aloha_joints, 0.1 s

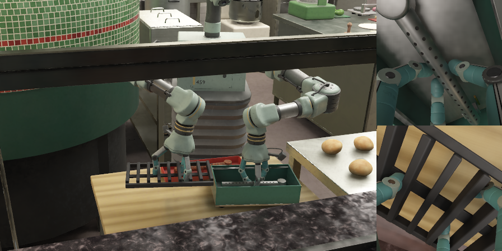R joints 102 16 -113 72 -112 101 108, 598 -145 125, 2 -20 -98, -6 98 -20, 78, tips 0 -54 146, 32 29 145, -33 29 145. L joints 82 31 -92 101 -135 102 43, 512 132 46, 8 3 -100, 99 6 8, 19, tips 0 21 146, 12 -10 144, -12 -10 144. Torso joints 356. Base. Camera 1940 -129 862, -92 2 -39, 1 100 2
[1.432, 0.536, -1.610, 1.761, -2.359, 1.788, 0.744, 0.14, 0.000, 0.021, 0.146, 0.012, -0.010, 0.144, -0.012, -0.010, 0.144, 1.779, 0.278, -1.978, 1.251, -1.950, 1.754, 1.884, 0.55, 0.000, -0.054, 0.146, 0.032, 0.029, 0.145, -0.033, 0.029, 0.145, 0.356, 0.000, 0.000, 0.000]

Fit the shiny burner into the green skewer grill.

[1.415, 0.536, -1.614, 1.757, -2.370, 1.773, 0.750, 0.03, 0.000, 0.011, 0.141, 0.006, -0.004, 0.140, -0.005, -0.003, 0.139, 1.787, 0.276, -1.979, 1.254, -1.951, 1.761, 1.884, 0.44, 0.000, -0.017, 0.138, -0.001, -0.001, 0.128, 0.001, 0.000, 0.128, 0.356, 0.000, 0.000, 0.000]
